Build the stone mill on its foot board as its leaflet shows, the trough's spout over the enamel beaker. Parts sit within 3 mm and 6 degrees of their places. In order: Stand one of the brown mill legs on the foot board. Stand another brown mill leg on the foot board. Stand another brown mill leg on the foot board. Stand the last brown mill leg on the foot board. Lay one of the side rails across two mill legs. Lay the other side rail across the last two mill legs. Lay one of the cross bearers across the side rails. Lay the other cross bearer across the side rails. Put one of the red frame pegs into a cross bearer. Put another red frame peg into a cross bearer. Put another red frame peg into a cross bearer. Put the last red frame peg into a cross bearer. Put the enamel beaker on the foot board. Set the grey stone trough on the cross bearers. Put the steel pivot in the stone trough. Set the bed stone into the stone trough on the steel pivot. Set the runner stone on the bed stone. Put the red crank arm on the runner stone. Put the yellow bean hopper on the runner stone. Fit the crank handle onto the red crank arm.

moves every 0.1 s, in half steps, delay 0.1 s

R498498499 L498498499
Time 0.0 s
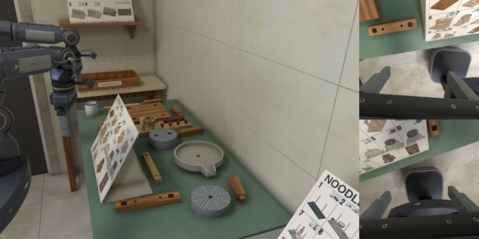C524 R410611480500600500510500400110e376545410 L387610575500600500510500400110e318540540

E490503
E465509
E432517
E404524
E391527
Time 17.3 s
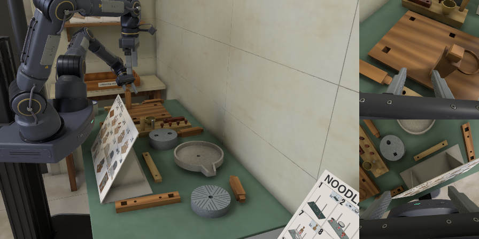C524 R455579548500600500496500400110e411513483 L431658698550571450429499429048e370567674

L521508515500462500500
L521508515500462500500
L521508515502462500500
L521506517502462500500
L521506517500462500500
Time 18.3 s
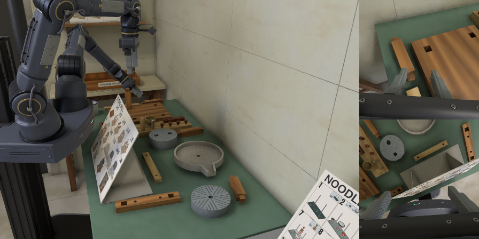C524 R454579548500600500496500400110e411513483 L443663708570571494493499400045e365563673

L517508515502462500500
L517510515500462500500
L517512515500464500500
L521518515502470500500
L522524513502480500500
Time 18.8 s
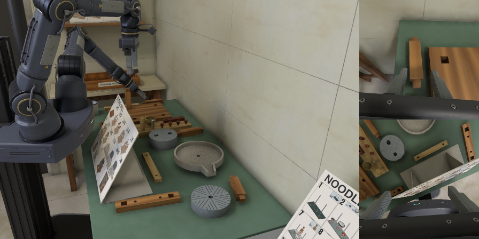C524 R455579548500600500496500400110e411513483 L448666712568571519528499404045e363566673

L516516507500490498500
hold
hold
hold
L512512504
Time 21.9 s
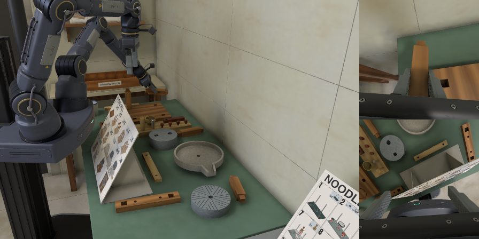C524 R455579548500600500496500400110e411513483 L466656713555580524512521403031e395549666

L530446485517524525500
L530444485519524525500
L529444483519526525500
L529444483517526525500
L530444485517524523500e548478444
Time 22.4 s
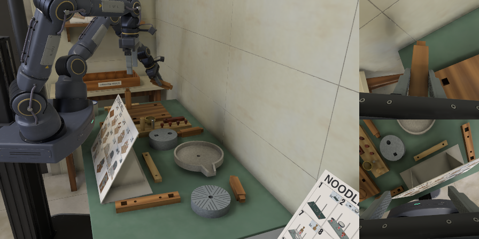C524 R455579548500600500496500400110e411513483 L474642709541587526484536408031e413537650

L530444485519524523500
L530444485519526523500
L528448485517524523500
L528450485515522522500
L518468489510514514500
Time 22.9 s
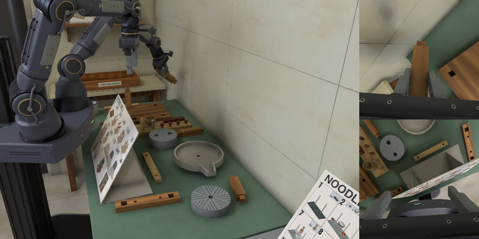C524 R455579548500600500496500400110e411513483 L483628705528590533455542421031e422532637

L504486496
hold
hold
B500499501
B502493509
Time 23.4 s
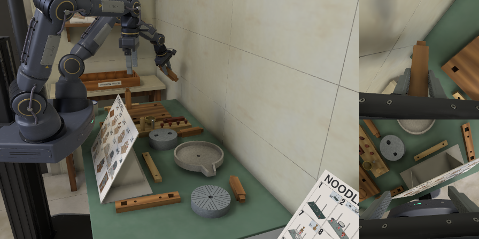C524 R454579548500600500496500400110e411513483 L485624704525590535448543426031e424531634

B506481524
B510467541
B513457554
B516449564
B518446569
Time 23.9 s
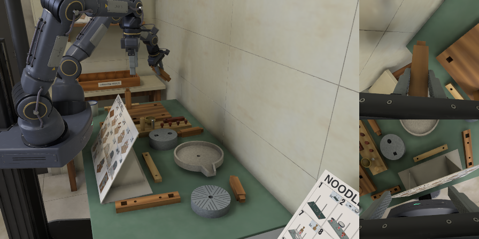C524 R457579546500600500507500400110e421513476 L470624704521590538456543421031e417531628

B519447568
B517452561
B513460551
B509470538
B504484520
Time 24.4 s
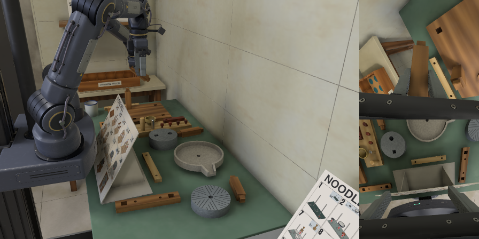C524 R464579542500600500530500405110e445513466 L439624699511590541476543413031e405531613

hold
hold
hold
hold
hold
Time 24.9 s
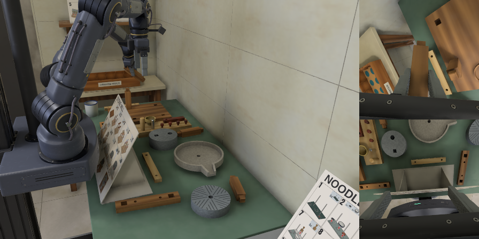C524 R464579542500600500534500406110e448513465 L434624698510590542479543412031e404531610

hold
hold
hold
L514508497502510511500
L527520497506520524500
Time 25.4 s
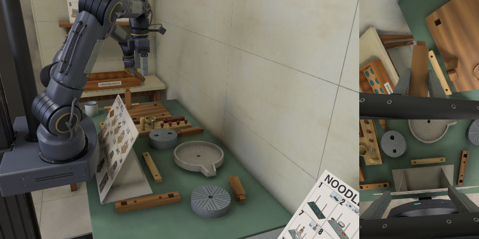C524 R464579542500600500534500406110e448513465 L434624698509590542478543412031e404531610

L535528498507524528500
L533526497508524526500
L531526496507524528500
L531524496507522528500
L533524497509522529500
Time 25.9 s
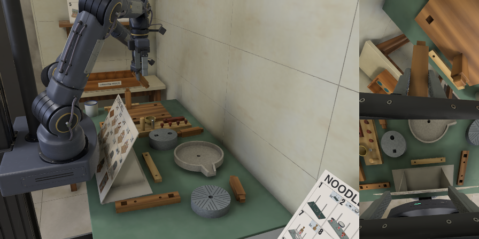C524 R464579542500600500534500406110e448513465 L444632698496589546449538423031e416538610

L535526498508524526500
L533526497508524526500
L532524499508524526500
L533522497508522526500
L535524498507524528500
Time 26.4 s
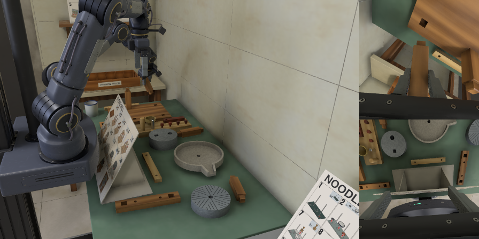C524 R464579542500600500534500406110e448513465 L453639698485583554425527439031e428548607

L535524498507524528500
L532524499507524528500
L532524499508522526500
L530528498508522526500
L522536499507520522500
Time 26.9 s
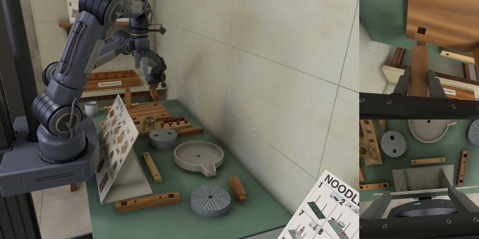C524 R464579542500600500534500406110e448513465 L462647698478574563409508458031e438561605

L511540498505514515500
L503526497502506507500
hold
hold
L499496497
L499498497
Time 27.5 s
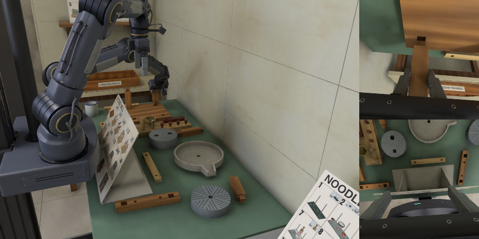C524 R464579542500600500534500406110e448513465 L465654698476570567406500466031e442570603

L498506499
L498514499
L499516497
L499514497
L497514497
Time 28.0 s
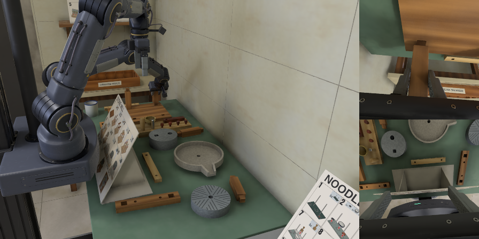C524 R464579542500600500534500406110e448513465 L465657698476570567406500466031e442572604

L497522497
L499530497
L498520499
L499506497
hold
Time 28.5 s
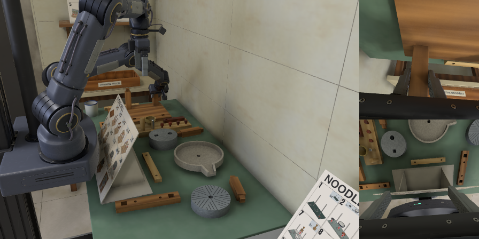C524 R464579541500600500534500406110e448513465 L465661698476570567406500466031e442576604

hold
hold
L498498499500500500500
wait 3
L499496497
hold
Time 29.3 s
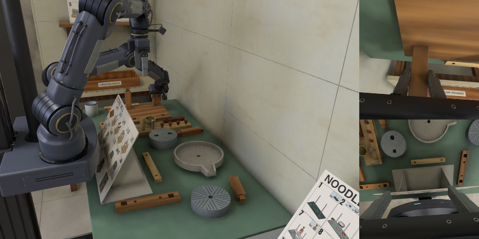C524 R464579542500600500534500406110e448513465 L465661698476570567406500466031e442576605

hold
hold
L499498497500500500517
hold
hold
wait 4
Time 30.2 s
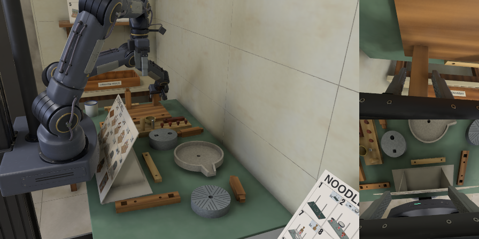C524 R464579542500600500534500406110e448513465 L465661698476570567406500466048e442576605

hold
R521518484503492497495 L506478477
R543540469506482496488 L511458453499498497500
R561554456508476495500 L508440437498490495500
R566558454510474495487 L494440434495480490503
R567560456511474493500 L481444436492474487500
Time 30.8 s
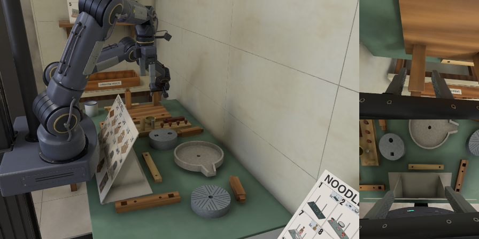C524 R472587536502600503544502410098e449513460 L466654690475572565407501463048e444566599

R569562455511474493493 L473444435493470485504
R567560456511474493500 L468446435493468483500
R568562454511472493493 L466446436492466482500
R568562454511472493500 L466448436491466484500
R567560456509474493494 L467450437491468484503
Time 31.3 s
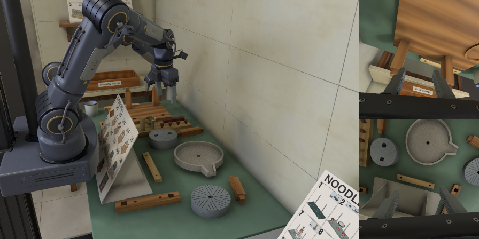C524 R491603525505599514565508424078e455517451 L460639674471579553421511439052e439546591

R568560454509474493500 L467448437491468484500
R568562454511474493493 L466446436491468484500
R567562456511474493500 L466448436491468484500
R568562454509472493493e548556462 L466446435492466482503
R568562454510472491500 L468446435492466482500
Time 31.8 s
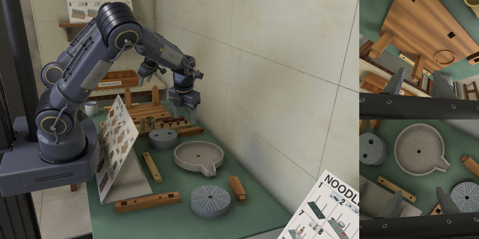C524 R509620513506597525582510443065e464526443 L451626657470588538444516419055e428529585

R568560454512474491500 L470448436491468484500e451452472
R567560456511474493500 L469448438491468484500
R566560458509474493500 L469448438491468484500
R564560457509474493500 L469448440491468484500
R564560457511472493497 L469448438493468485500
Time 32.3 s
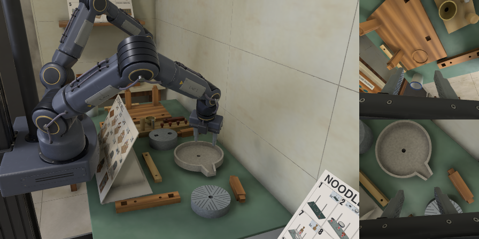C524 R528637501504594535594508466058e476544432 L443612640476594522474516405058e412515577

R565562455511472493500 L469446438493468485500
R566562454509472493500 L469446438491468484500
R564560457509474493500 L471448440491468484500
R564558459510474491500 L471448440491470484500
R563558461509474493500 L471446440491470484500
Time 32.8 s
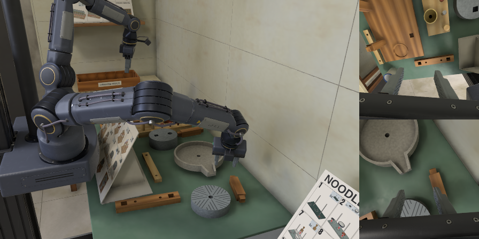C524 R546654489499590544600505492055e485569426 L436598623486599510505510401058e387507575

R557558467509476493500 L471448440491468484500
R536556490506484494500 L474454448493470485500
R516550508503490497500 L477460458494476487500
R504530512 L484476475496486494500
R501510504499500497500 L493490489
